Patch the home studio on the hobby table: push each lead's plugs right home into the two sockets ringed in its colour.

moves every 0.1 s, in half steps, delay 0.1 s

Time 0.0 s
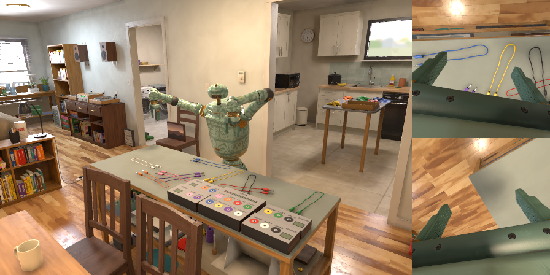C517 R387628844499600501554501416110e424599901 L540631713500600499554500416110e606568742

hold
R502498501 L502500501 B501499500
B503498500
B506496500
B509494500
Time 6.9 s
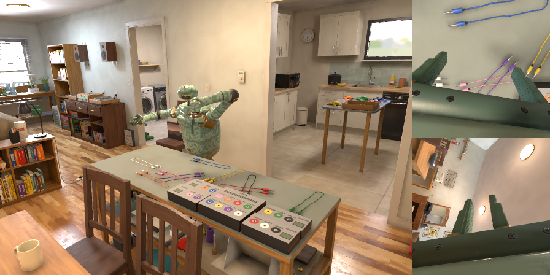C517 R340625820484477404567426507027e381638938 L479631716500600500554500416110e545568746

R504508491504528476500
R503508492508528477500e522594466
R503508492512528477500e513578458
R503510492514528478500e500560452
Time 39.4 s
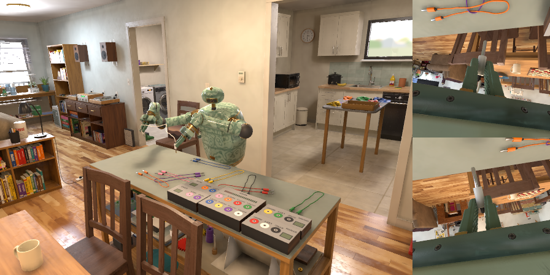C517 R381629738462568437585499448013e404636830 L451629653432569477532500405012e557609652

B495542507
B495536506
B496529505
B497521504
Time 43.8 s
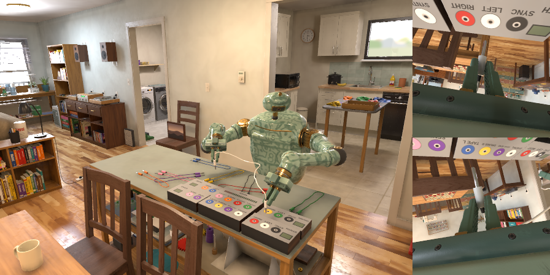C517 R506632584488554417599498485013e499644688 L555651509443570457561500421012e650620565

R559502419489490502500 L498522499
R560504418487488501500
R559504419487486501500
R556502424487486501500
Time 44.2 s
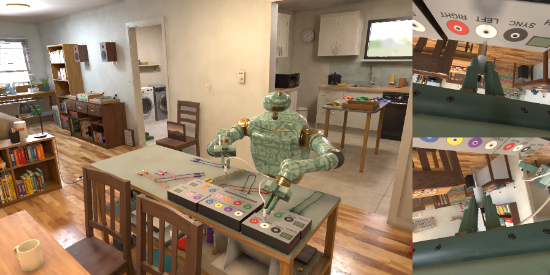C517 R519633566495548412600499494013e508644675 L554658507443569456562500421012e649623565

R543500444489488502500
R526498467492490502500
R510498488494494501500
hold
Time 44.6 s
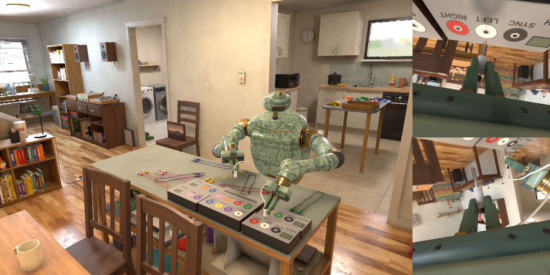C517 R528634553503541409600500503013e516644667 L554658507443569456562500421012e649623565

R499498502
hold
hold
hold
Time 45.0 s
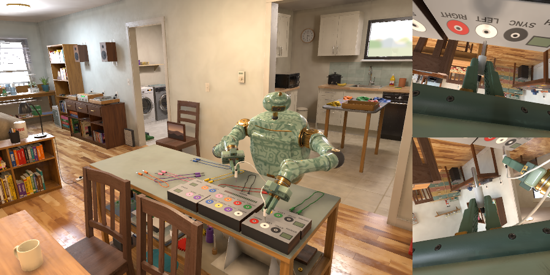C517 R529634553504540409600500504013e516644667 L554658507443569456562500421012e649623565

L501506503
L501514503
L501516503
L501512503
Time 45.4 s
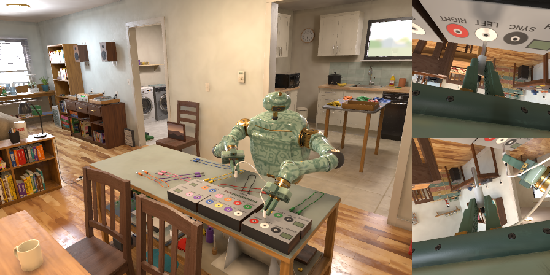C517 R528634553504540409600500504013e516644667 L554660507443569456562500421012e649624565

L501510503
L502508501
L502510501
L500512500
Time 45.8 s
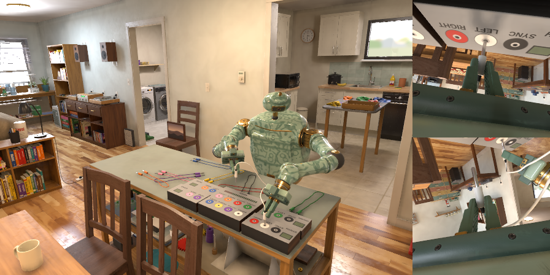C517 R528634553504540409600500504013e516644667 L554662507443569456562500421012e649625565

hold
hold
hold
L501498503
